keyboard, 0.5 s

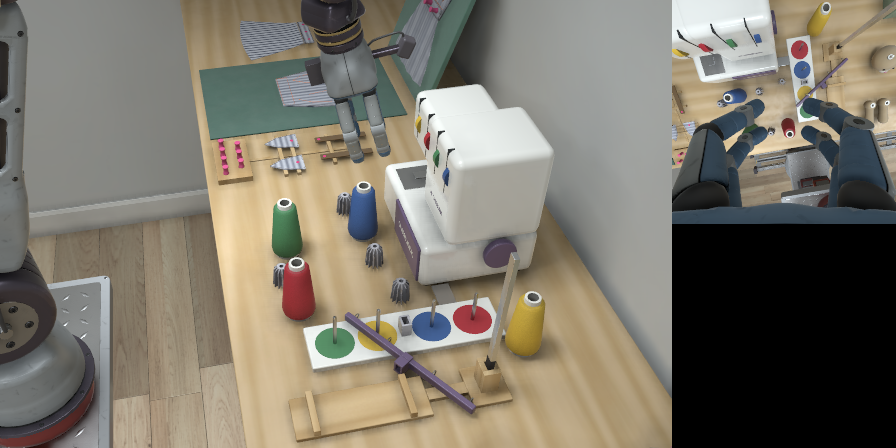R 40 621 881, 24 97 -2, 7 -4 -100, 42, tips 18 -29 147, 18 29 147, -18 29 147, -18 -29 147. Camera 944, 0 66 75, 100 1 0

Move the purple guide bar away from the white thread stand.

> d32 f9 s67 e21 l2
